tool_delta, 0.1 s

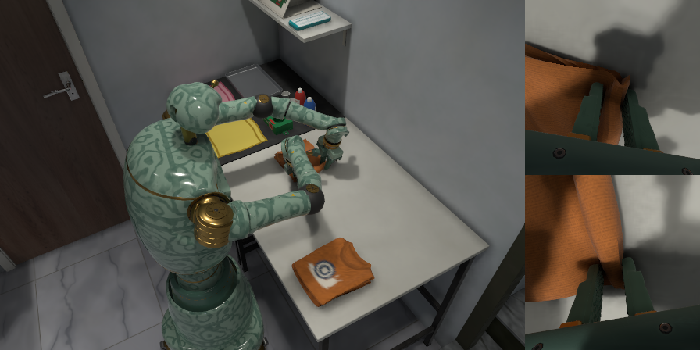R 47 1172 1155, 7 97 23, 48 17 -86, 21. L 164 1172 1224, -17 98 10, 47 17 -86, 21. Base. Camera 1990, -6 70 71, 100 8 0

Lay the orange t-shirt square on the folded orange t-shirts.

R499496503501500500493 L501496503501500500493 B500500500
